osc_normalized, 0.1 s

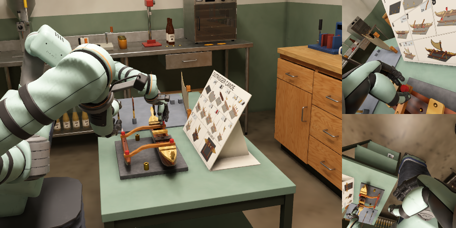R 339 -385 382, 34 93 -15, -28 -5 -96, 20, tips 13 23 105, 20 56 106, 5 56 105. L 543 304 107, 2 -2 -100, -50 -86 0, 24, tips 13 -21 104, 20 -58 106, 5 -58 105. Base. Camera 318 -1127 626, 17 93 -32, 98 -19 -5

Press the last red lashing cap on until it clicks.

[0.000, 0.000, 0.000, 0.000, 0.000, 0.000, 0.51, 0.000, 0.000, 0.000, 0.000, 0.000, 0.000, 0.000, 0.000, 0.000, 0.001, 0.007, 0.023, 0.000, 0.000, 0.000, 0.39, 0.000, 0.000, 0.000, 0.000, 0.000, 0.000, 0.000, 0.000, 0.000, 0.000, 0.000, 0.000]
